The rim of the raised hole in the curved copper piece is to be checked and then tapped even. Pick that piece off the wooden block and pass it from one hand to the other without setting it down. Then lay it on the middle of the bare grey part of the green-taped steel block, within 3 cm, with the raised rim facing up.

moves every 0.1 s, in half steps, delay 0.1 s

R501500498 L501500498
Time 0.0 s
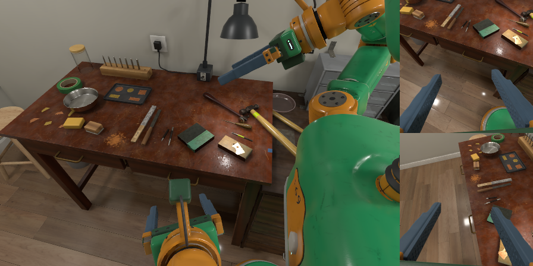C547 R511564355423561521541522588080e593555365 L486599299484566573597497524080e490590215

R501494498 L501494498
R501480498e500482500 L501480498e500482500
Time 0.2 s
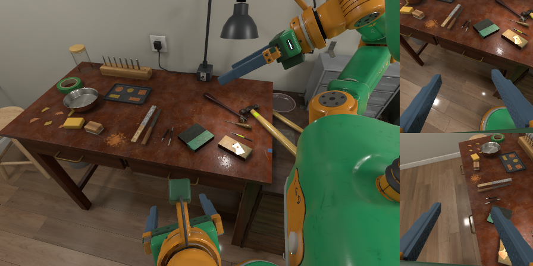C547 R510564355423561521541522588080e593555365 L486599299484567573597497524080e490590215

R502466497e500468500 L501466498e501466498
R502464497e502464501 L503464499e504462498
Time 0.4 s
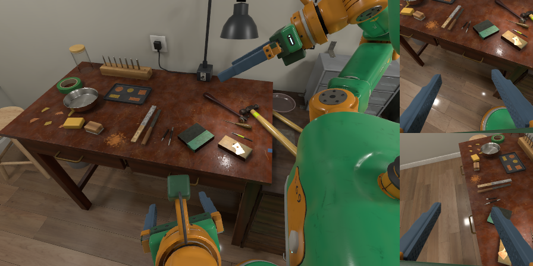C547 R510561355423561521541522588080e593553365 L486596299484566573597497524080e490589215

R504472498e502472501 L504474498e503472499
L502488497
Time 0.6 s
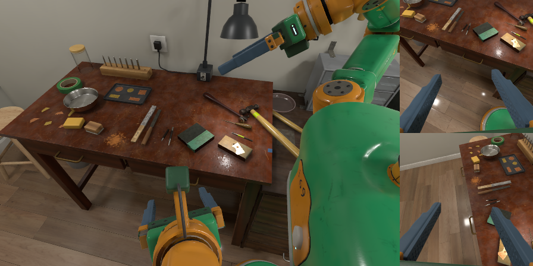C547 R510557355423561521541522588080e593549365 L486592299484566573597497524080e490584215

R501498498
hold
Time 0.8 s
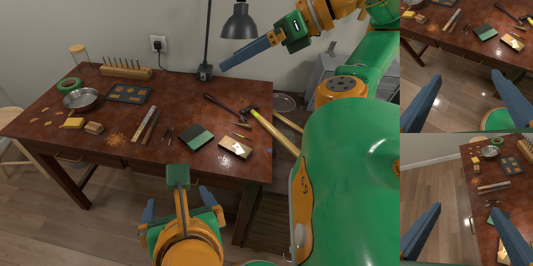C547 R511557355423561521541522588080e593547365 L486592299484567573597497524080e491583215

hold
hold
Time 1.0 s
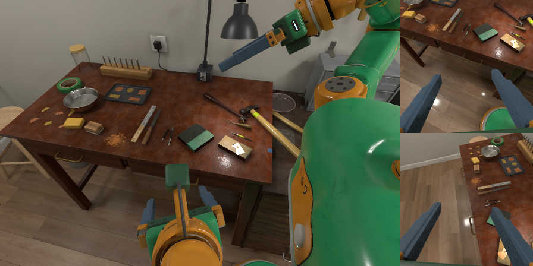C547 R510557355423561521541522588080e593547365 L486592299484567573597497524080e490583215

hold
Re473510526
Re447516545
